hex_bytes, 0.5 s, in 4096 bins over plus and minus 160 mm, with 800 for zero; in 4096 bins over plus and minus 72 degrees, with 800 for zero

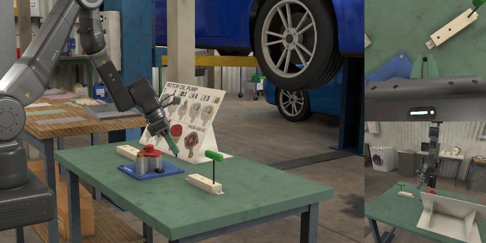R -25 395 1588, 48 88 1, 3 0 -100, 9. Base. Camera 1298, 0 19 98, 100 1 0

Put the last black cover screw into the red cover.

57C51663886980E737FFF800800800
